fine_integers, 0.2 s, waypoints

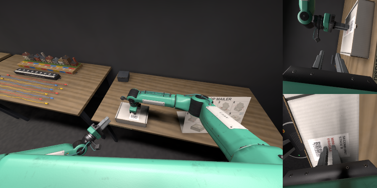R 530 67 89, 1 0 -100, 99 -16 1, 12. L 421 240 163, 83 -56 0, 0 0 -100, 33. Base. Camera 132 6 782, 65 2 -76, 3 -100 0
53024,6686,8853,23830,20354,43,1200,42072,23958,16329,-8697,16287,-16305,3323,0,0,0

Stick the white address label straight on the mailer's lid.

51136,6915,9548,23855,20358,40,1200,42130,24065,16357,-8665,16262,-16340,5014,-4,12,4
